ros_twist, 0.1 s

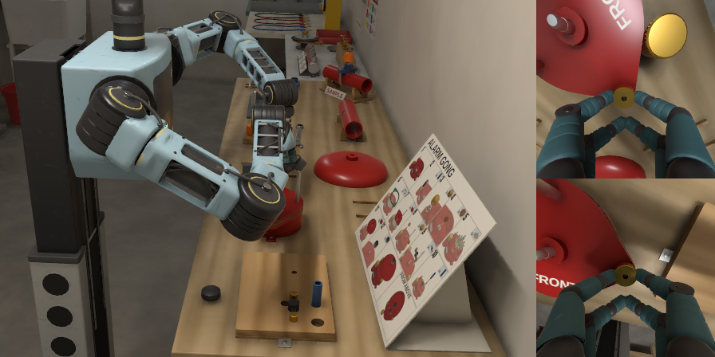R 330 41 79, 0 0 -100, 31 -95 0, 19, tips 18 -18 130, 19 18 131, -19 5 126, -19 -5 126. L 357 247 79, 0 0 -100, -80 60 0, 19, tips 18 16 130, 19 -20 131, -19 -5 126, -19 5 126. Base. Camera 341 -1209 733, 0 91 -41, 100 2 4

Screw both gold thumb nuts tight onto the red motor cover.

right_twist: {linear: {x: 0.000, y: 0.000, z: 0.000}, angular: {x: 0.00, y: 0.00, z: 0.00}}
right_gripper: {position: 0.004}
right_thumb: {thumb_x: 0.000, thumb_y: 0.000, thumb_z: 0.000}
right_index: {index_x: 0.000, index_y: 0.000, index_z: 0.000}
right_middle: {middle_x: 0.000, middle_y: 0.000, middle_z: 0.000}
right_ring: {ring_x: 0.000, ring_y: 0.000, ring_z: 0.000}
left_twist: {linear: {x: 0.000, y: 0.000, z: 0.000}, angular: {x: 0.00, y: 0.00, z: 0.00}}
left_gripper: {position: 0.004}
left_thumb: {thumb_x: 0.000, thumb_y: 0.000, thumb_z: 0.000}
left_index: {index_x: 0.000, index_y: -0.010, index_z: 0.010}
left_middle: {middle_x: 0.000, middle_y: 0.000, middle_z: 0.000}
left_ring: {ring_x: 0.000, ring_y: 0.000, ring_z: 0.000}
cmd_vel: {linear: {x: 0.000, y: 0.000}, angular: {z: 0.00}}
